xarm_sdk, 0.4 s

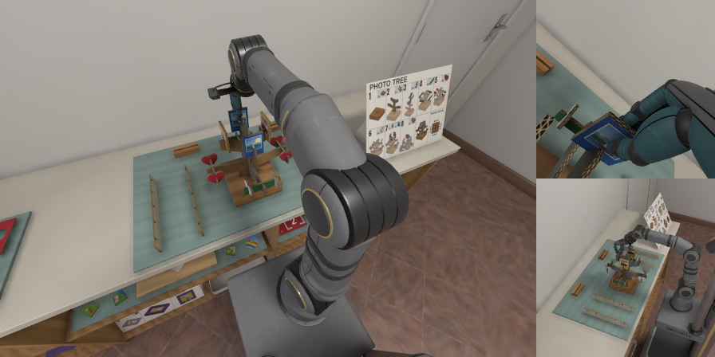R 505 10 252, 3 2 -100, 100 -8 3, 3, tips 12 31 105, 17 45 106, 3 47 105. Base. Head -23 51. Camera 9 129 577, 58 -25 -78, -39 -92 0
arm.set_servo_cartesian([505.3, 10.2, 252.2, 178.5, -1.3, 85.6])
arm.set_gripper_position(28)
arm.move_thumb(11.7, 30.8, 104.7)
arm.move_index(17.5, 44.9, 105.9)
arm.move_middle(2.9, 47.3, 105.3)
base.move(0.0, 0.0, 0.0)
head.move(-23.2, 50.9)

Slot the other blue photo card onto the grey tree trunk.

arm.set_servo_cartesian([505.1, 9.7, 248.7, 178.5, -1.3, 85.6])
arm.set_gripper_position(0)
arm.move_thumb(12.3, 37.0, 102.8)
arm.move_index(17.5, 40.8, 104.3)
arm.move_middle(3.0, 45.4, 104.5)
head.move(-23.1, 50.8)
